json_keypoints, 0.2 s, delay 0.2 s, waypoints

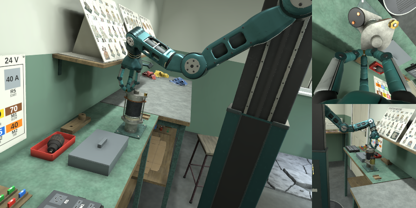R 46 -552 215, 2 -7 -100, 89 45 -1, 7, tips 0 -12 152, 11 6 152, -10 6 152. Base. Camera 821 -28 462, -86 -41 -31, -47 86 18
{"arm": {"points": [43.0, -543.8, 334.2, 33.8, -558.2, 214.7, 58.0, -546.0, 214.4], "thumb": [0.0, -11.7, 152.0], "index": [10.6, 6.1, 152.4], "middle": [-10.0, 5.8, 151.5]}, "base": [0.0, 0.0, 0.000]}

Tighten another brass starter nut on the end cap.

{"arm": {"points": [43.6, -544.1, 334.4, 30.7, -541.9, 213.7, 62.0, -561.0, 215.6], "thumb": [0.0, 11.2, 138.1], "index": [-18.4, -10.9, 130.4], "middle": [15.8, -9.1, 131.7]}, "base": [0.3, 0.0, 0.000]}
